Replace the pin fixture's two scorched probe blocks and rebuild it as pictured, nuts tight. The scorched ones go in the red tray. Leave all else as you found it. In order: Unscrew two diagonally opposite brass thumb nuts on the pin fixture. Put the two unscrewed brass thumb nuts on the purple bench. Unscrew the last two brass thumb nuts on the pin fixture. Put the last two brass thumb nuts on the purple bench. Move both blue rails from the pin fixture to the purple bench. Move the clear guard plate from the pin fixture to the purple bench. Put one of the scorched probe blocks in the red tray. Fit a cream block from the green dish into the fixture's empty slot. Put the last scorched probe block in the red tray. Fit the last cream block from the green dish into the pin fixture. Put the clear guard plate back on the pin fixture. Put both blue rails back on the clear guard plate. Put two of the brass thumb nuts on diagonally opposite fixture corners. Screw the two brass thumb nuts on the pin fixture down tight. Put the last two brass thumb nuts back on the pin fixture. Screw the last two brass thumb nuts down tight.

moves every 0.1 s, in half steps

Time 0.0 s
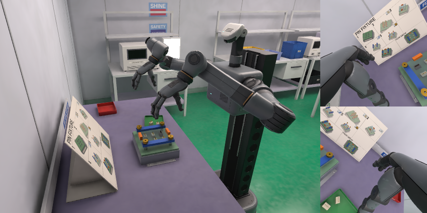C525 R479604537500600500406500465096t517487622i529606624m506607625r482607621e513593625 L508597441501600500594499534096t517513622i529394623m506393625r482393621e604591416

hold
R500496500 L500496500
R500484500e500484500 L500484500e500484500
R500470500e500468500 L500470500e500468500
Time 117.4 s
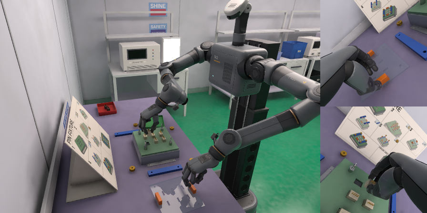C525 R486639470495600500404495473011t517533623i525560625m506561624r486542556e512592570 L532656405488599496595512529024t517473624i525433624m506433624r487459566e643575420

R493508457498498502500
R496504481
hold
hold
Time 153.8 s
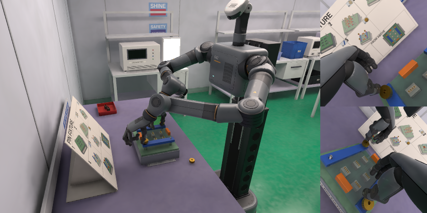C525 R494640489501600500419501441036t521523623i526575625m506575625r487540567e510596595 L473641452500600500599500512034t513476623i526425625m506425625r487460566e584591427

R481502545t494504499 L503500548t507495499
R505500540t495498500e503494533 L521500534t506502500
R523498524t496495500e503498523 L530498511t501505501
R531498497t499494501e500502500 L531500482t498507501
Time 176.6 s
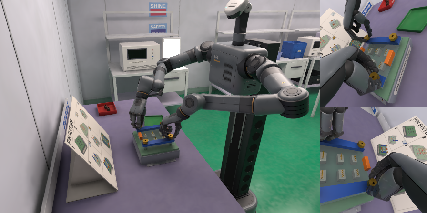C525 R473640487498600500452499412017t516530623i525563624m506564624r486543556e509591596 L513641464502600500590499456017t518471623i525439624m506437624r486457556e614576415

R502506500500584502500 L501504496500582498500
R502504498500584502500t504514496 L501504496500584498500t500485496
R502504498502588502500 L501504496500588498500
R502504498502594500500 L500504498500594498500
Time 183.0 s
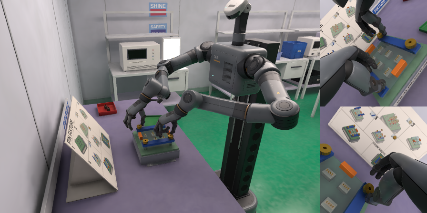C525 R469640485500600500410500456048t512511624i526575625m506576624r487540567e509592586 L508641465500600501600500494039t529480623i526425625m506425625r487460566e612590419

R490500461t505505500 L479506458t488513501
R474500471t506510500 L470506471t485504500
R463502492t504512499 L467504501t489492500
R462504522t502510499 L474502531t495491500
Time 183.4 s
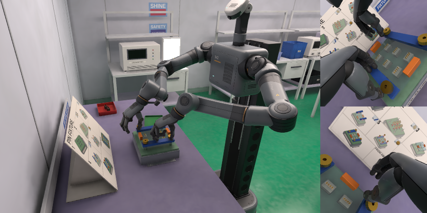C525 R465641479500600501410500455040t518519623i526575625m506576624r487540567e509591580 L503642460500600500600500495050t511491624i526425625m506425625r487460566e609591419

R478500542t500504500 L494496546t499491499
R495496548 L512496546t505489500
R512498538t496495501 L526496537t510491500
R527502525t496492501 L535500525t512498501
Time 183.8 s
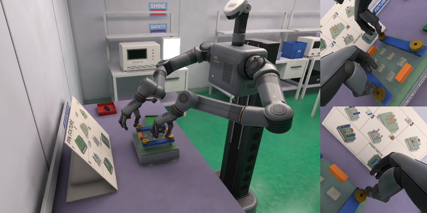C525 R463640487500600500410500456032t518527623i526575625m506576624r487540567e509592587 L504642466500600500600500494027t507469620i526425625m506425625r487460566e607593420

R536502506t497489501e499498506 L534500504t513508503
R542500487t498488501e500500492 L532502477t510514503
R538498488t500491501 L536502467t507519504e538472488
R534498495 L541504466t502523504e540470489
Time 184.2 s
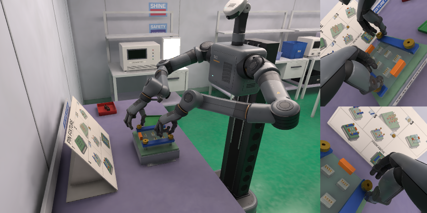C525 R470640488500600500410500456044t515515624i526575625m506576624r487540567e509592588 L510640465499600500600501494029t528471622i526425625m506425625r487460566e612590418

R520498501t502500500 L529506472t497525503e528478492
R506502499t501503500 Lt492517501
R497502503t501504500 Lt493499500
R494502509 L495500505t494492500
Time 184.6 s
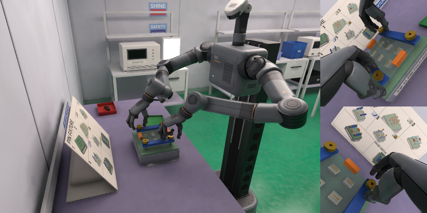C525 R472641487500600500410500456042t516517624i526575625m506576624r487540567e509593589 L513642462500600500600500495048t519489624i526425625m506425625r487460566e617587417

hold
R502498502 L502500502
R500498498 L500500502
R490500490 L487500505
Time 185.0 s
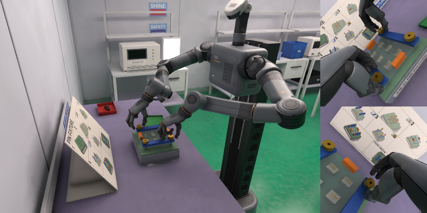C525 R471640488500600500410500456041t517518624i526575625m506576624r487540567e509593590 L512641463500600500600500495041t517482624i526425625m506425625r487460566e616588418

R482500479 L476500507
R486500470 L476500490
R492500465t501504499 L479500477
R485500468t502508499 L472500479t500492499
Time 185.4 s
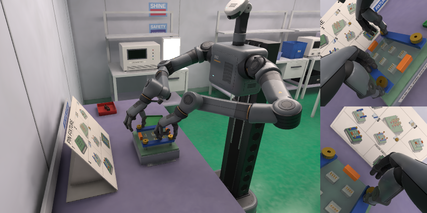C525 R469640482500600500410500456048t516511624i526575625m506576624r487540567e509592583 L508641461500600500600500495047t517489624i526425625m506425625r487460566e612589418

R472500479t502511499 L466500494t500490499
R465500500t501511499 L470502516t501489499
R464500523t499509499 L478500534t503490499
R477500538 L496498544t504492499
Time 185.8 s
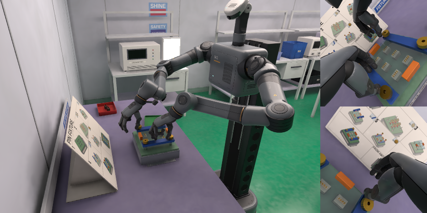C525 R463641482500600500410500456035t519524623i526575625m506576624r487540567e509591581 L502642463500600500600500495035t513477623i526425625m506425625r487460566e607592420

R494500544t496501500 L513498544t506496500
R515498534t497497501 L529500527t505502501
R527498515t497495501e499500522 L534500502t502504501
R530500493t500494501e499498504 L527500480t499505501
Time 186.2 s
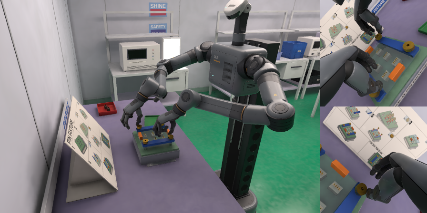C525 R466640489499600500410499456035t515524623i526575625m506576624r487540567e509592588 L507641468500600500600500494034t520475623i526425625m506425625r487460566e609593420

R530502476t501494501 L516500465t498507501
R523500464t503493501 L502502457t495508501
R513500454t507496501 L490502453t491508501
R494500454t509502500 L479502458t490504500
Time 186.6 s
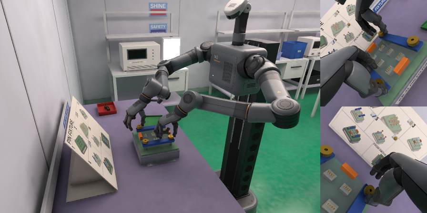C525 R469640483500600500410500456050t513509624i526575625m506576624r487540567e509592584 L508641462500600500600500495050t522492625i526425625m506425625r487460566e612590418

R477500464t509508500 L467502474t490495499
R464502494500500500500t505510499 L466504506t492491499
R465502527t500505500 L472500535t496493499
R480498545t497502500 L474494535t500495500
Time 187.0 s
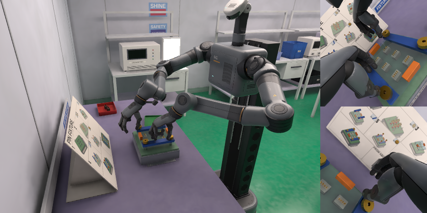C525 R463641482500600500411500455037t523522623i526575625m506576624r487540567e509591581 L502642463501600500600499495041t510482623i526425625m506425625r487460566e607592420

R496496546500502500500 L476496523t505497500
R513502534t493493501 L497498530
R527504518t495491501e499500524 L525500543t503500500
R533502497t497491501 L549500528
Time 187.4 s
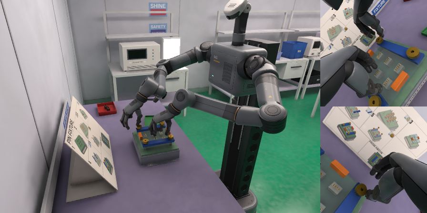C525 R465641489500600500410500456039t514520624i526575625m506576624r487540567e509592588 L503642471500600500600500494039t516481623i526425625m506425625r487460566e603595421

R534498477t499494500 L560498499t501501500e551480485
R525498465500498500500t502495500 L551500465e558464480
R510498457t504499500 L536502443e553456481
R490498463t506504500 L516502457e533472489
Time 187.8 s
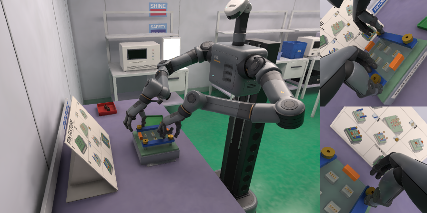C525 R469640482500600500411500455051t513508624i526575625m506576624r487540567e509592584 L513641463500600500600500495040t517481623i526425625m506425625r487460566e615589418

R474500478t506509500 L502500484
R465500500t504511500
R464498523t502512499 L495500505
R475500537t498510499
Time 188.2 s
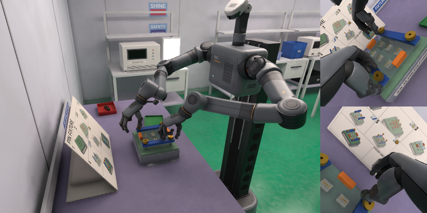C525 R464640481500600499411500455040t526519623i526575625m506576624r487540567e509591581 L513642462500600500600500495040t517481623i526425625m506425625r487460566e616588418

R487502546t495508499
R505502540t493500500
R523502526t492494501 L499498506
R532502503t493490502 L502498502
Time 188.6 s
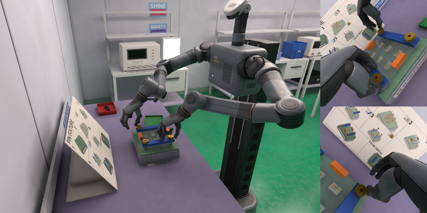C525 R465640489500600500410500456030t516529622i526575625m506576624r487540567e509592588 L512641463500600500600500495040t517481623i526425625m506425625r487460566e616588418

R537502484t495488502 L505500497
R537502490t499487502
R534502502t503488502 L503500497
R519502504t506493501 L503500497
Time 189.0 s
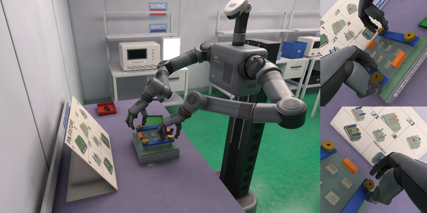C525 R472640488500600500410500456044t513515624i526575625m506576624r487540567e510594589 L513642462500600500600500495040t517481623i526425625m506425625r487460566e616588418

Rt504501500
R500500502t503504500
R497500503e497492503 L498500502
hold
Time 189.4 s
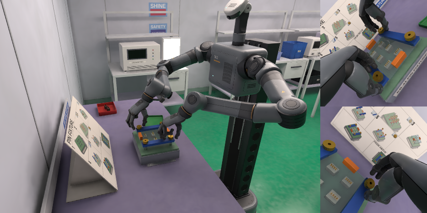C525 R472640488500600500410500455041t517518624i526575625m506576624r487540567e509593589 L513642462500600500600500495040t517481623i526425625m506425625r487460566e616588418

L500498502
R500500500 L498498502
R490500491 L487500505
R482500479 L476502507
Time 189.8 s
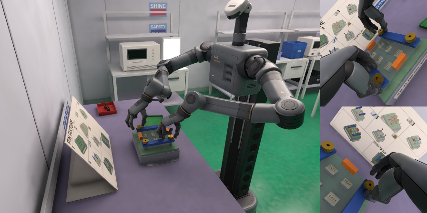C525 R470640487500600500410500455041t517517624i526575625m506576624r487540567e509593589 L511642463500600500600500495041t517482623i526425625m506425625r487460566e615588418

R486500470 L475500492
R492500465t501504499 L476500478
R485500468t502508499 L472500479t500493500
R472500479t502511499 L466500494t500491500
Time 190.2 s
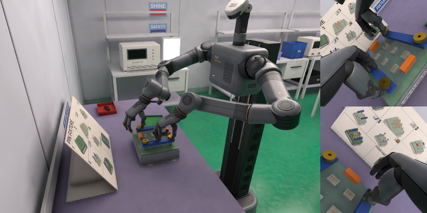C525 R469640480500600500411500455046t518513624i526575625m506576624r487540567e509592582 L506641460500600500600500495046t515488624i526425625m506425625r487460566e611589418

R465500500t501511499 L470502516t502490500
R466500523t499510499 L478500532t503490500
R477500540 L496498544t505492500
R487500546t495503499 L514498544t506496500
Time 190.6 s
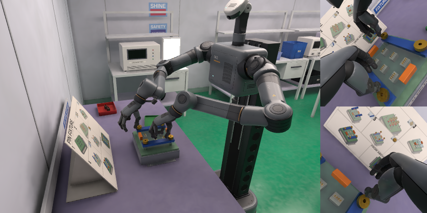C525 R462641485500600500410500456033t519525623i526575625m506576624r487540567e509592583 L503641465500600500600500494033t516474623i526425625m506425625r487460566e606593420

R490500535t496498500 L526500529t505502500
R489498520t499495501 L533500508t502504500
R513498515t500495501e497496522 L530500505t499505500
R542500516t501496501e500502529 L521502507t498505501
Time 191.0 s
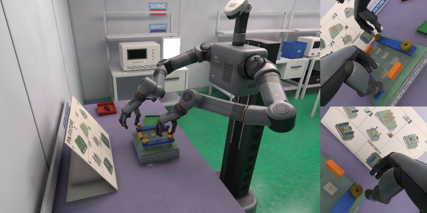C525 R464640490500600500410500456038t516520623i526575625m506576624r487540567e509592589 L509642469500600500600500495037t519478623i526425625m506425625r487460566e610593420

R551502503t500497500e501504513 L522500483
R549500484500498500500t500502500i500497500m500497500e502506492 L524498456500498500500t499498500i500504500m500503500
R537500480500484500500t500503500i500498500m500499500 L520502468500484500500t500496499i500503499m500502499
R522504483500466500500t501510499i500495499m500496499r500500498 L513504497502468500500t500488498i500506499m500506499r500500498
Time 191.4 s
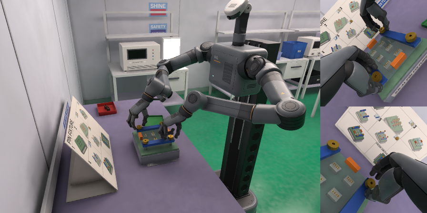C525 R473640487499600500415499448035t517522623i526573625m506574624r487540567e509593590 L514642463500600500600500503034t517478623i526428624m506427624r487460566e616590418

R507504495502444498500t501500500i500499500m500499500r500499500 L502502509500448500500t500498500i500502500m500501500r500500501e480538514
R501502504501426496500t501507499i500495499m500496499r500500499 L496500507500436500500t500492498i500505499m500504499r500500499
R499500506498416498500t499497501i500500501m500499501r500500501 L497498505500456500500t500505501i500499501m500500501r500500501
R499500504498414498500t500504500i500498500m500498500 Li500498500
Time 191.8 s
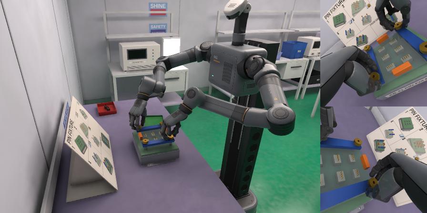C525 R473641488500600500456500410029t517525623i526570625m506571624r487540566e508588596 L513642464500600501593500537027t517474623i526431625m506430624r487460566e612598421

R500498500500416498500t499496501i500501501m500500501
R498496500500414498500i500501500 L500500498i500499500
R498496500500414498500i500501500
R500494500498420498500t500504500i500496500m500497500 Lt500496500i500502500m500504500
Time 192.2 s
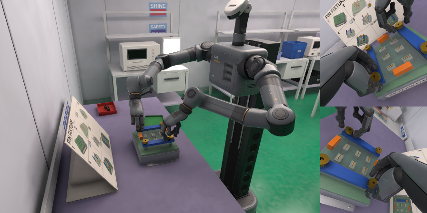C525 R473641488499600501519501402032t517523624i526571625m506571625r487540567e506583591 L513642464500600500593500537032t517478624i526429625m506429625r487460566e611598422

R502496500498452498500t500507500i499494500m500494500 Lt500494500i500505500m500506500
L502500500500502500500m500506500
Rt500506500i499494500m500494500 L502500500t500495500i500505500m500506500
Rt500500499i499494500m500494500 Lt500495500i500505500m500501500
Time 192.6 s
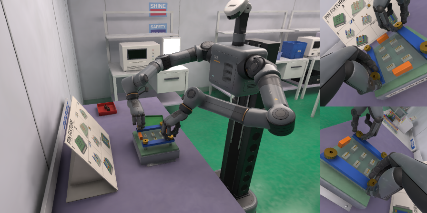C525 R474641488500600500532500405020t517528624i525564625m506565625r487540567e506583586 L513642464500600500593500536021t517472624i525434625m506435626r487460566e611598421

Ri499494499m500499499 Lt499500500i500505500m500501499
Rt501508498i500497499m500497498 Lt500498500i500501500m500503499
Rt502518496i500495498m500494497r500500498 Lt501490497i500503498m500507497r500500499
R500498502500506500500t502521495i500494498m500492497r500500497 L502500500500506500500t501483495i500506498m500510497r500500497
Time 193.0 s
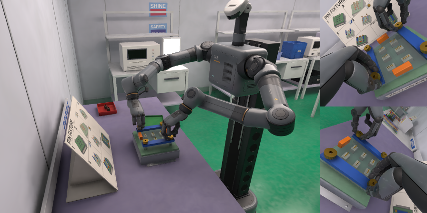C525 R474641488500600500531500405018t517529624i525562625m506565625r487540566e506583586 L513642464500600500593500536019t517471624i525436624m506435625r487460566e611598421

R498500500500538500500t501518495i499492497 L502500500500538500500t501483495i499507498
R498502498500570502500m500491497r500500497 L502500500500570500500m500510496r500500497
R500502500500584502500t502518494r500500497 L502500498500584500500t501483495i499507498m500511496r500500497
R498502498500586502500t504520494i499491497m500490496e505512532 L502502498500586500500t501481494i499508497m500512495
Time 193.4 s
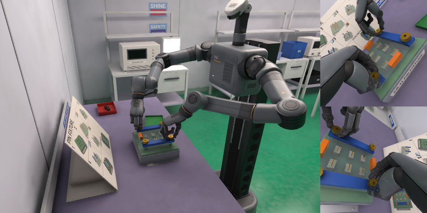C525 R474641487500600501481501402017t514530623i525562624m506565625r487540562e506582594 L514642464500600500599500485017t518469624i525436624m506435625r487460562e616589418

R498502498498586502500t506522493i499490497m500488495r500500497 L502502498500584498500t501480493i499510497m500513495r500500497e491428484
R498500500498584502500t507523492i499490497m500487495 L500502498500584498500t501479493r500500497
R496500499500584502500t508523492r500501497 L501502496500584498500
R496500499500588502500 L503502497500586498500m500513495r500499498
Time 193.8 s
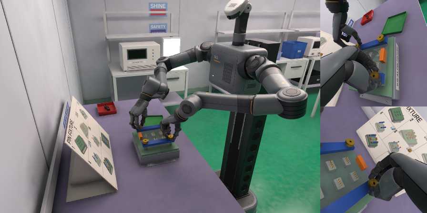C525 R474641487500600500427500432016t514531623i525560624m506566625r487541559e508589594 L514642464500600499571499429016t519469623i525436625m506436625r487459559e612577415

R496500499500594502500 L502502498500592498500
R493500503502598502500i499493498m500485494r500501498 L502502500500598498500
R492498506502602502500t503520493i500496498m500483493e515516415 L504502501500602498500t498481493i499513496m500512495r500499499
R491496510502606502500e521510410 L505502503499606496500
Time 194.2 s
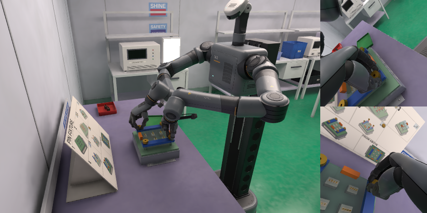C525 R473641485500600499400500500008t520536622i524554622m506567626r487542556e511595580 L513642463499600500505501400016t520468623i525434625m506437625r487458557e599581418

R493496515502608502500t500516494m500482492r500501500e531510402 L506502501497608495500
R498496516502586500500e529504418 L508500502498586498500
R503496515504546501500t498516494i500501501m500482492 L508500502498546498500
L508498502
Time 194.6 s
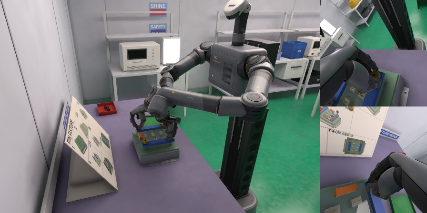C525 R472641485499600499412500547007t519535622i524552621m506567626r486543557e516596563 L513642464500600501457501410016t519468623i525435625m506437625r487458557e584584424

Rt500518493i500500501m500486494
R507498514 L508498500t496481493m500510496r500499499
hold
Rt500519493i500499499m500484494
R505498515t500510497i500499500m500491497 Lt498489497i500507498m500506498
R505496515t500501500i500500501m500499500 L508496502t501499500i500501500m500501500r500501501
R505494515t500499500i500501500m500501500 Lt501501500i500499500m500499500
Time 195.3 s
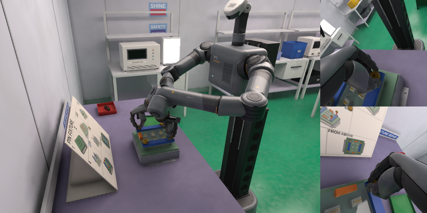C525 R472641485499600499412499548008t519535623i524551622m506568626r486543557e516596563 L513642464500600501457501410018t518469624i525434625m506436625r486457556e584584424

Rt500499500i500502500m500501500 L508496502t501501500i500498500m500499500
Rt500499499i500503500m500502499 Lt500501500i500498500m500498500
Rt500498499i500504500m500502499 Lt500502500i500497500m500498500
Rt499491500i501515502m500507499r500499503 Lt499507500i501495500m500494499r500501503
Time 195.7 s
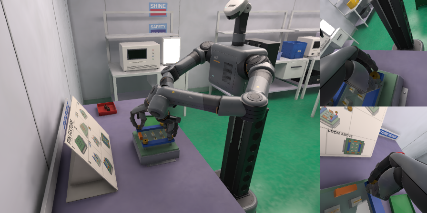C525 R473641485499600499412499548012t519533622i524553621m506570626r486543557e516596563 L514642463500600501456501410023t519471624i525432625m506432626r487458557e584584424

Rt498490501i502521503m500505499r500498506 Li500496500m500494499r500501505
R502490517502498498500t498494501i502521503m500502499r500498506 L502490502t499504500i500499500m500496499r500501505
R504478519500494498500t499492501i502524502m500504500r500499505 L500474500498496500500t499507500i500495500m500494500r500501505
R509466523500484498500t499488500i501514500m500509500r500499504 L499462485500484500500t499511500i501490500m500491500r500501504
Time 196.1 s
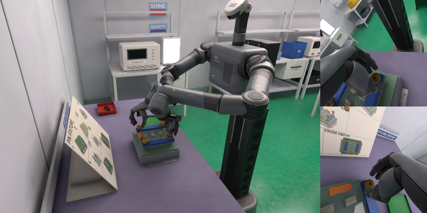C525 R473638488499600500411499546035t518523623i526576624m506575625r487541563e515595565 L514639464500600500457500410034t518478624i526428625m506426625r487459563e584583424

R520462539500466498500t499485500i501510500m500512500r500500503 L500460463500464500500t499514500i501487500m500488500r500500503
R531456554500450498500m500508500r500500502 L504456448500450500500m500492500r500500502
R536452568500442498500t500494500m500502500e477490618 L506450440500442500500
R536450574500438498500r500500501e484480624 L504448439502438502500
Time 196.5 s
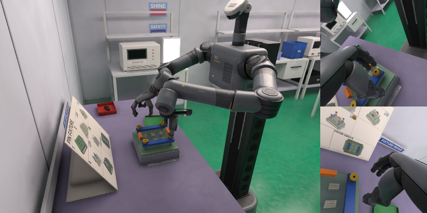C525 R479628499499600500401499514060t517509623i527585624m506586625r487540566e510595586 L514629452500600500491500400059t517491624i527415625m506415625r487460566e594577418

R534450576501438496500 L502450439502438502500
R531452571503442497500 L501452441500442500500e555454486
R529458562500448498500 L500458447500448500500
R523466550500458498500 L499466459500460500500
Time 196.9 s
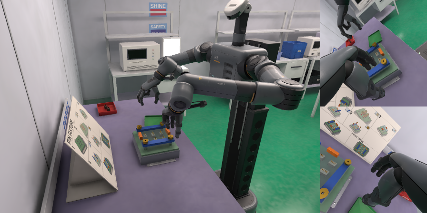C525 R486618514499600500404499471060t517509623i527585624m506585625r487540567e511590611 L514619440500600500535500406060t517492624i527415625m506415625r487460566e607568415

R516474537501468496500 L501476469500472500500
R509484523500480498500 L499484479500482500500
L498494491500492500500
hold
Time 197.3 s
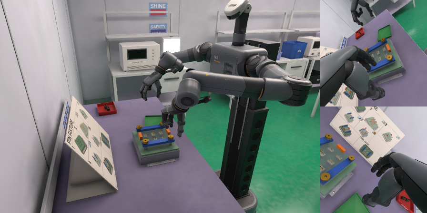C525 R488614520499600500410499456060t517508623i527585624m506585625r487540567e514587620 L514615435500600500549500413060t517492624i527415625m506415625r487460566e611565415

R500500500500500498500
R500500500
hold
hold
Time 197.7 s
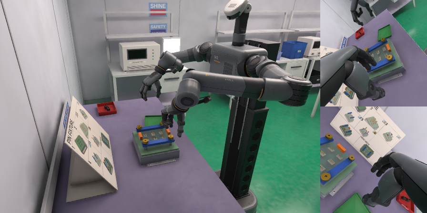C525 R488614520500600500410500456060t517508623i527585624m506585625r487540567e514587620 L514615435500600500548500412060t517492624i527415625m506415625r487460566e611565415

hold
hold
hold
hold
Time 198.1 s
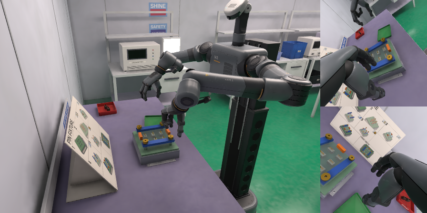C525 R488614520500600500410500456060t517508623i527585624m506585625r487540567e514587620 L514615435500600500548500412060t517492624i527415625m506415625r487460566e611565415

hold
hold
hold
hold
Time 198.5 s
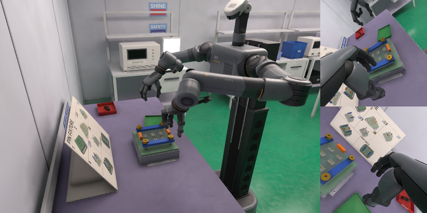C525 R488614520500600500410500456060t517508623i527585624m506585625r487540567e514587620 L514615435500600500548500412060t517492624i527415625m506415625r487460566e611565415

done
